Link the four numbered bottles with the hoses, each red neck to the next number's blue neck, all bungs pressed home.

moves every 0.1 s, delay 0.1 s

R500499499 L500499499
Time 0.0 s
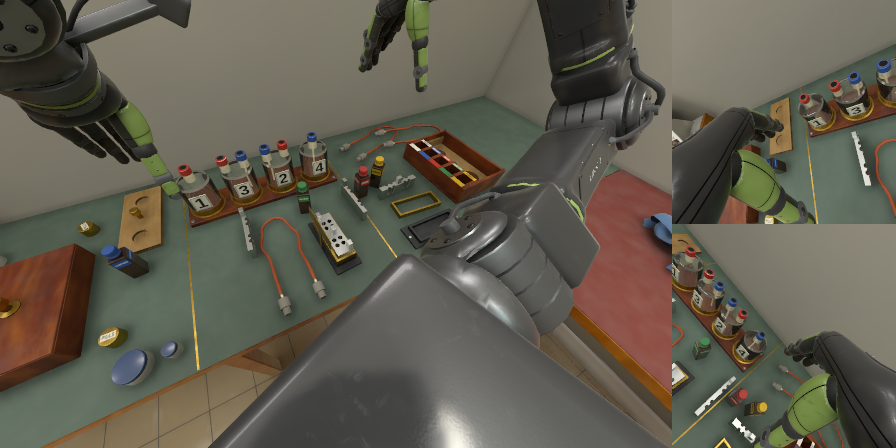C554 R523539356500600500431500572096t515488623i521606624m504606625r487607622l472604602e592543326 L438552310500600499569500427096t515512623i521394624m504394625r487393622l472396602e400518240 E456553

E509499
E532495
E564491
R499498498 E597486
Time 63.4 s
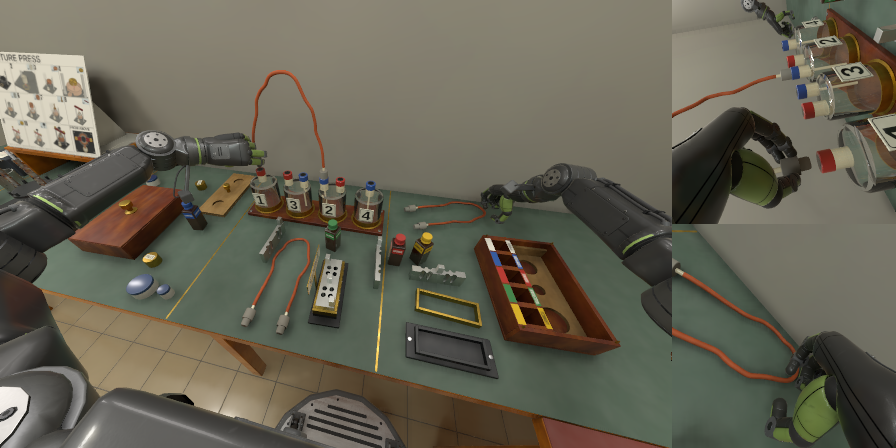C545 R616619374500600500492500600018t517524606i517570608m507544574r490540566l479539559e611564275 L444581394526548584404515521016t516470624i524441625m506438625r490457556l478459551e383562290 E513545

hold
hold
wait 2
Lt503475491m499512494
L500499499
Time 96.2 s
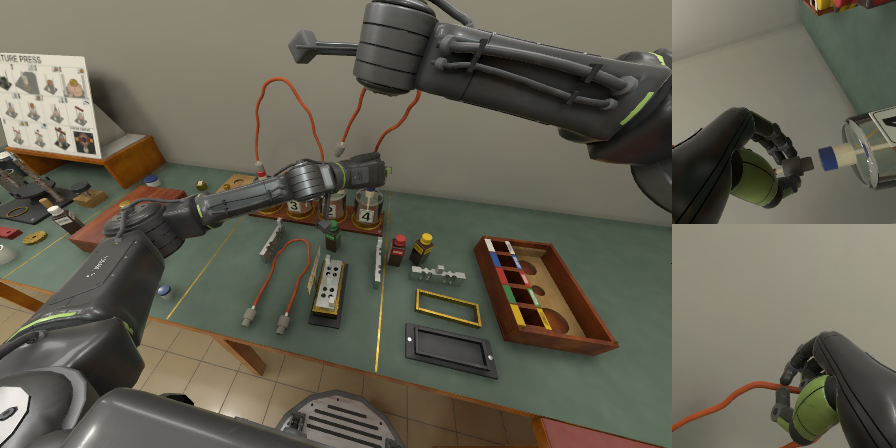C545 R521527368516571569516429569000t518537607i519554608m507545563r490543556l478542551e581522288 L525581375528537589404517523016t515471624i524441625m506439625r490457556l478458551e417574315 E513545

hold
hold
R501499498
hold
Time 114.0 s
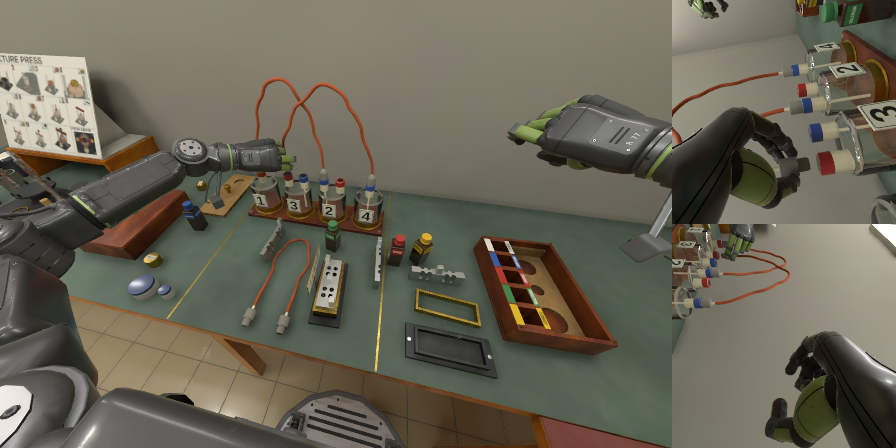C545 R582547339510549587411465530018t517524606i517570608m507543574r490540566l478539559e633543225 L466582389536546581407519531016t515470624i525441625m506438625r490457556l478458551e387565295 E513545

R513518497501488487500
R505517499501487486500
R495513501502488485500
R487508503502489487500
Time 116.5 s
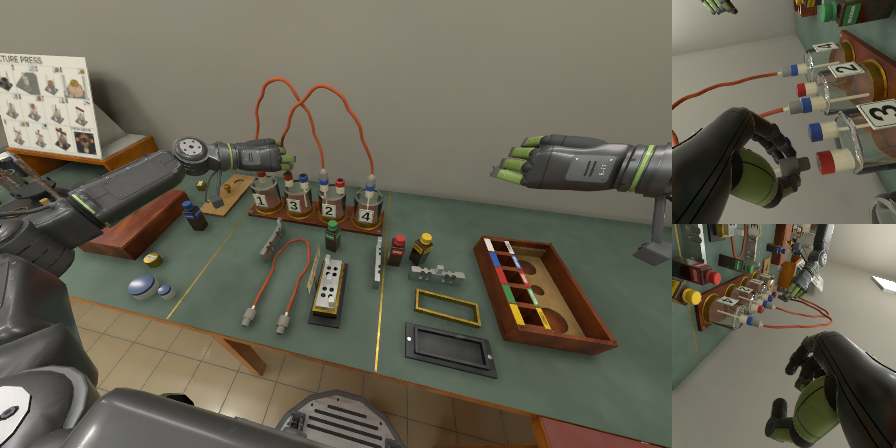C545 R581558341500544590400498501018t517524606i517570608m507543574r490540566l478539559e633546230 L465582389536547581407518531016t515470624i523440626m506438625r490457556l478458551e387565296 E513545

L500502499500500505500
L500503499
L500504499
L499505500
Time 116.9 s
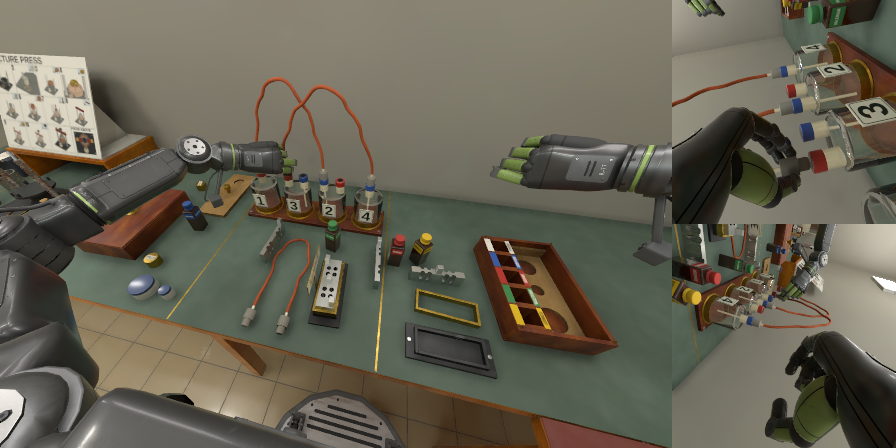C545 R581558341500544590400498501018t517524606i517570608m507543574r490540566l478539559e633546230 L465584389532549581406511531016t515470624i523440626m506438625r490457556l478458551e387564296 E513545

L498506500
L498507500
L498508502
hold
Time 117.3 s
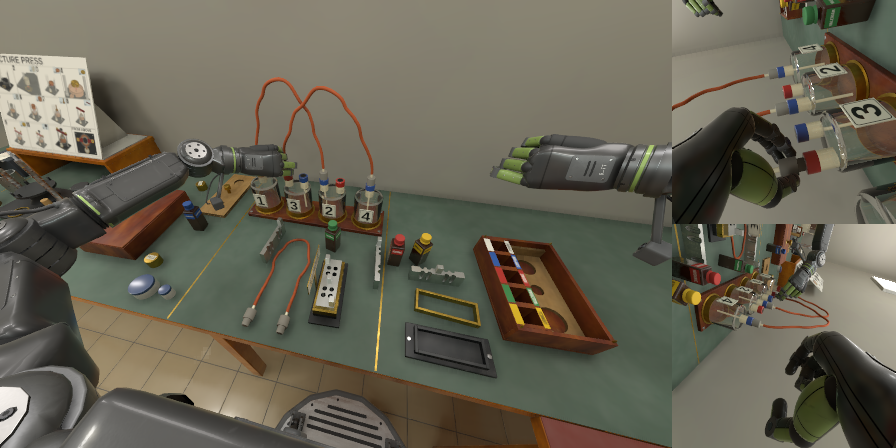C545 R581558341500544590400498501018t517524606i517570608m507543574r490540566l478539559e633546230 L465586390533548581406512531016t514470624i523440626m506438625r490457556l478458551e387565297 E513545

R499499500
hold
hold
hold
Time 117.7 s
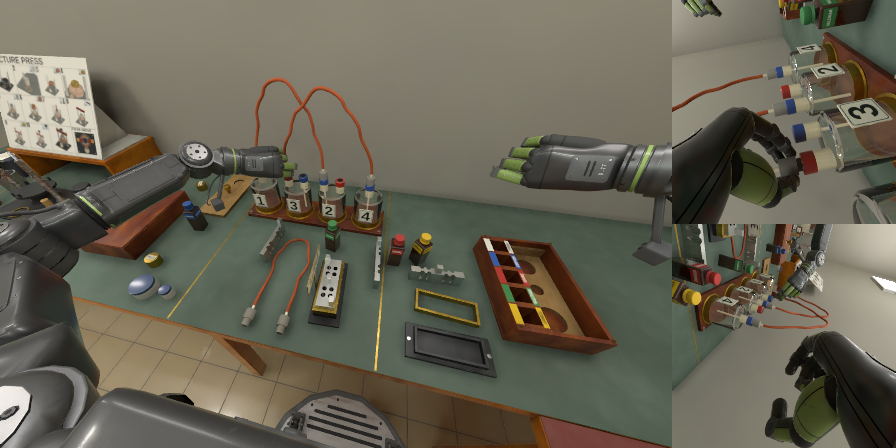C545 R581558341500544590400498501018t517524606i517570608m507543574r490540566l478539559e633546230 L465587390533548581406512531016t514470624i523440626m506438625r490457556l478458551e387565297 E513545

L496506501
L495509502
L495512503t504476491e500500500
L494515503499500501500e501502501
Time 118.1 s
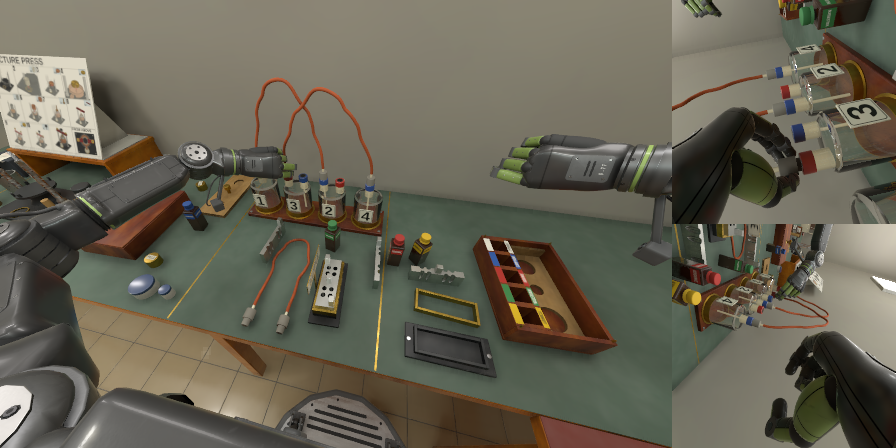C545 R581558341500544590400498501018t517524606i517570608m507543574r490540566l478539559e632546231 L465588390533548581406512531016t514469624i523439626m505437625r490457556l478458551e387565297 E513545

L493517504t505477492m500514494e501505500
L493519506t505477492m500513495
L492518506
L492515507
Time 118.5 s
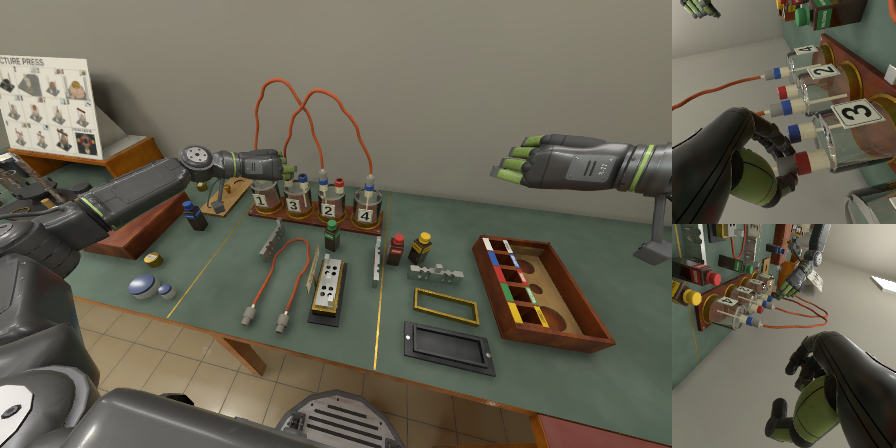C545 R581558341500544590400498501018t517524606i517570608m507543574r490540566l478539559e632546231 L464589391534547581406513532016t513468623i522438626m506436625r490457556l478458551e387566298 E513545

L491515507
L491515505
L492515504
L494514503
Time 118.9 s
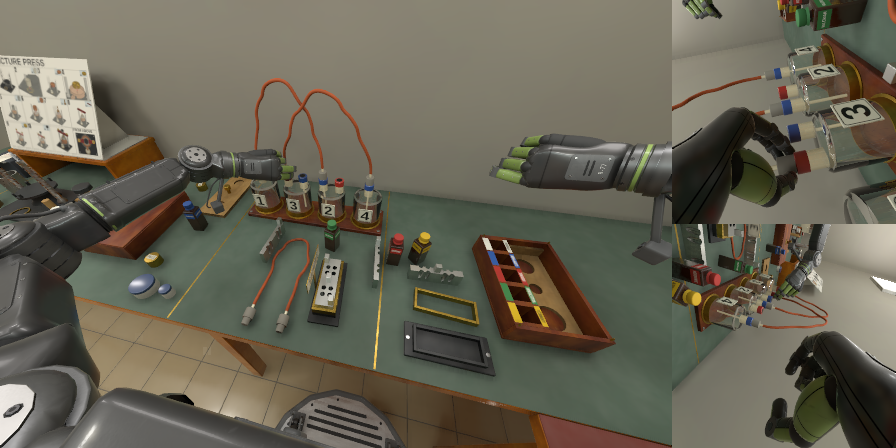C545 R581558341500544590400498501018t517524606i517570608m507543574r490540566l478539559e632546231 L463589391534547581406513532016t513467623i522437626m505435626r490457556l478458551e387567297 E513545

L496509502
L499503502
L501498501
L503495499
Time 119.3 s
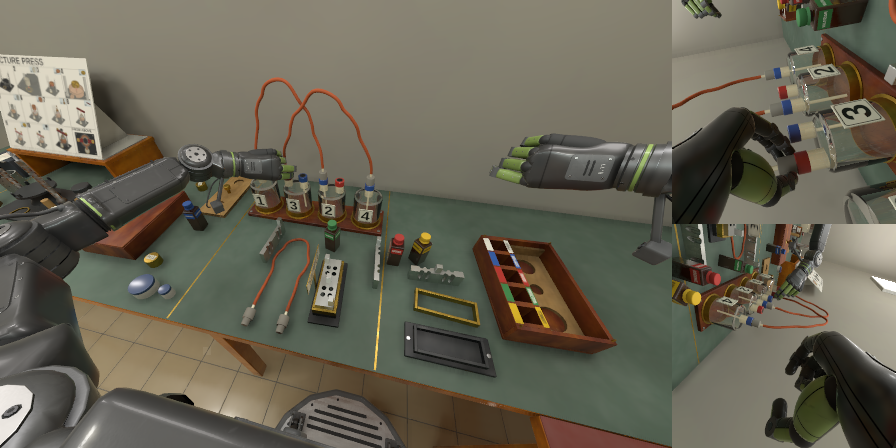C545 R581558341500544590400498501018t517524606i517570608m507543574r490540566l478539559e632545231 L464589390534548581406513532016t514468624i523437626m506436626r490457556l478458551e387566297 E513545

L502495499t503476491i499515495m500512495
L501495499
hold
hold
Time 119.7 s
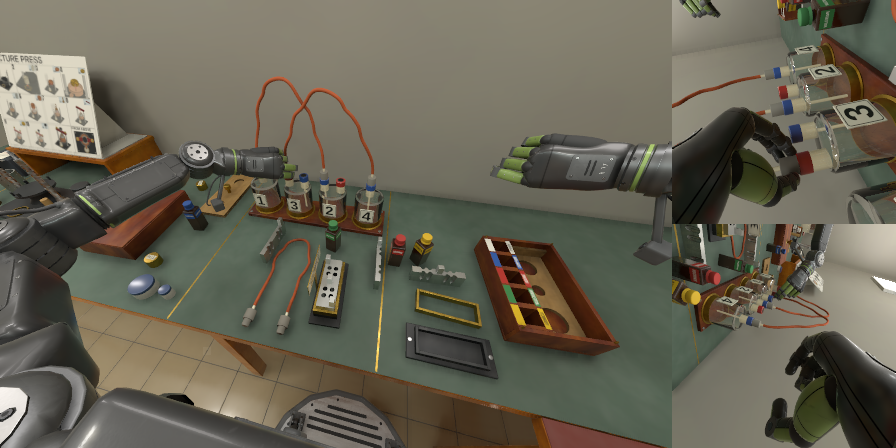C545 R581558341500544590400498501018t517524606i517570608m507543574r490540566l478539559e633545230 L465588389533550581406512531016t515469624i524439626m506437625r490457556l478458551e388565296 E513545

hold
hold
L501498499t500487496i498507498m500506498
L501499499t499500500i499500500m500501500
Lt500502500i500498500m500498500
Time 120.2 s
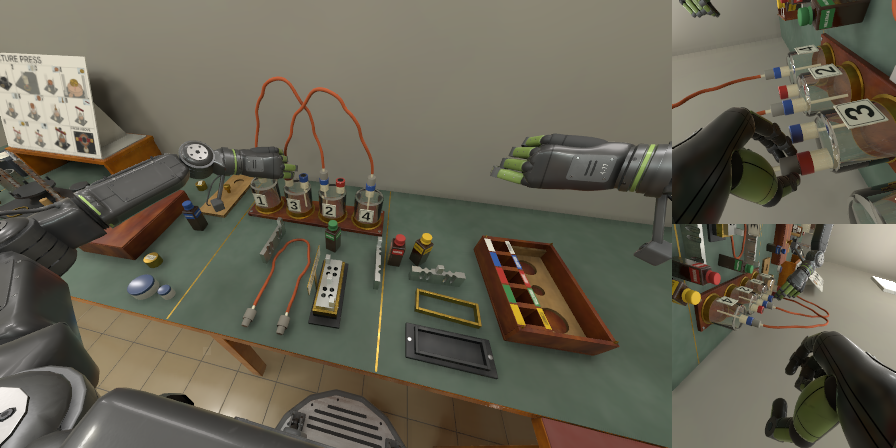C545 R581558340500544590400498501018t517524606i517570608m507543574r490540566l478539559e633545230 L465588389532549581406512531017t515470624i524439626m507437626r490457556l478458551e388565296 E513545

L500498498t500504500i500496500m500496500
L498497492t500509499i500487499m500489499r500501502l500501501
L495496486t500519499i500480499m500483499r500503503l500500503
L494495483498497498500t500514500i500484500m499487500r500502506l500501503
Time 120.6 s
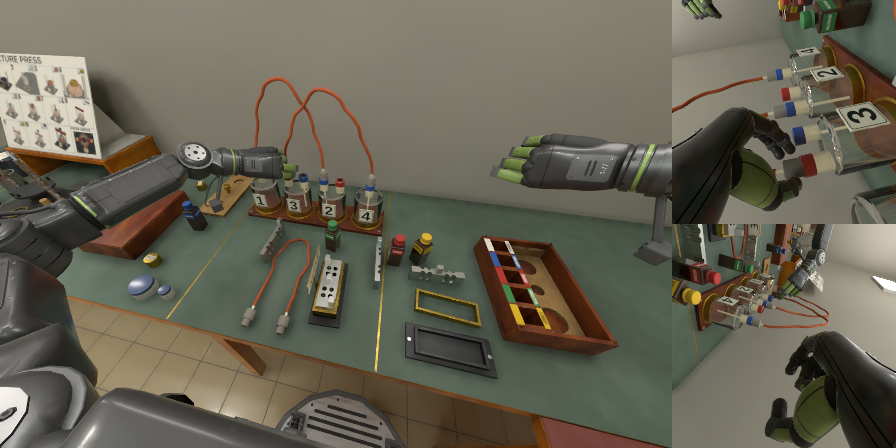C545 R581558341500544590400498501018t517524606i517570608m507543574r490540566l478539559e633545230 L465587387533549581406512531032t515477624i524430626m507429625r490458557l478459552e387564295 E513545

L494494484496494496500t500508500i500492500r500501504l501503504
L496493486494490493500l501502505
L498493488492487491500r500500502
L499493489491487491500i499500500r500500502e491484489
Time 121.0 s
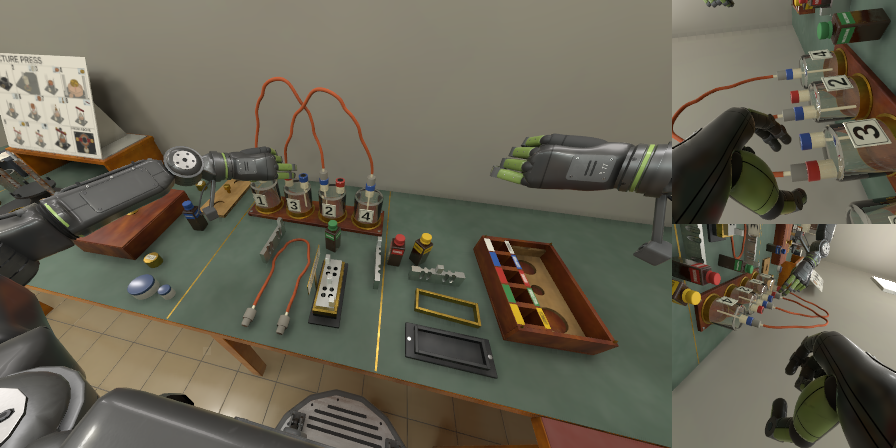C545 R581558341500544590400498501018t517524606i517570608m507543574r490540566l478539559e633546230 L462585381527552581404521518055t515488624i524418626m506419626r490459562l479461557e382562289 E513545

L499492489491487491500r500500502l500500502
L499492490492488492500r500500502
L500493491493490493500r500500502
L500493492494491494500r500500502
